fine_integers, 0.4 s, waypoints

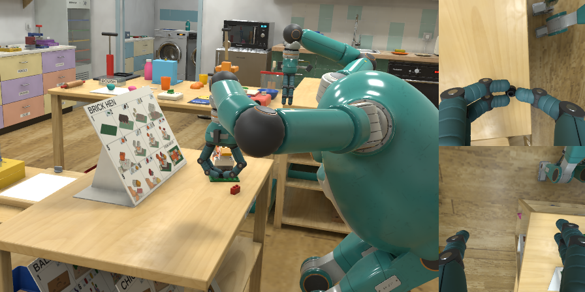R 248 -462 943, 0 0 -100, 0 100 0, 126, tips 0 -75 146, 12 74 147, -12 74 147. L 408 201 840, -2 1 -100, -96 29 2, 6, tips 0 13 129, 12 -11 130, -12 -10 130. Base. Camera 286 1335 1251, 11 -95 -28, -99 -13 5
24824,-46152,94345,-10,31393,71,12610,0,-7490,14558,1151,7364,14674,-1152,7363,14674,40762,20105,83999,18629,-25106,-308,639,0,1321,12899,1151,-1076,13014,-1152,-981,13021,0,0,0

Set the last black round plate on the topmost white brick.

24805,-46153,94350,-12,31385,91,12610,0,-7487,14560,1151,7360,14675,-1152,7360,14675,42412,3968,85206,14913,-27527,-198,0,0,1199,12751,1151,-930,12924,-1152,-738,12901,-2,-5,-1
